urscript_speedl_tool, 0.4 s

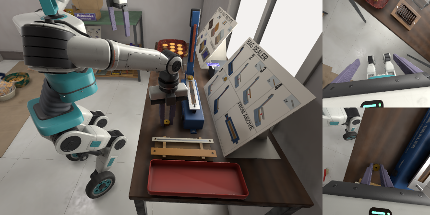R 26 489 470, 0 100 0, 98 0 22, 25. L -223 294 977, 0 100 0, 67 0 -74, 128. Base. Camera 504, 1 66 75, 100 -1 0

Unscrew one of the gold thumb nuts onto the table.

speedl(in_tool([-0.001, 0.000, 0.001, 0.00, 0.00, 0.00]), a=5) # right
rq_move(175) # right
speedl(in_tool([0.000, 0.000, 0.000, 0.00, 0.00, 0.00]), a=5) # left
rq_move(0) # left
set_base([0.000, 0.000, 0.000])
